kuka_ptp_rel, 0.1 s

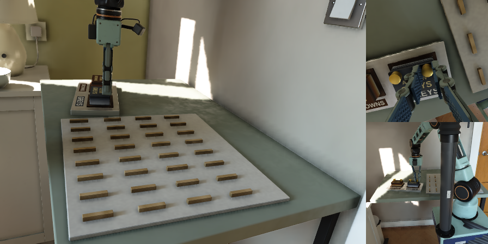R joints -41 23 -17 101 9 58 38, 451 226 73, -1 1 -100, -29 -96 0, 20. Torso joints 261. Base. Camera 195 -588 319, 50 78 -37, 86 -50 11

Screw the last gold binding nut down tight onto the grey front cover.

PTP_REL {A1 -1.56, A2 0.05, A3 -1.78, A4 0.26, A5 0.63, A6 -0.16, A7 9.25}
GRIP(10.2)
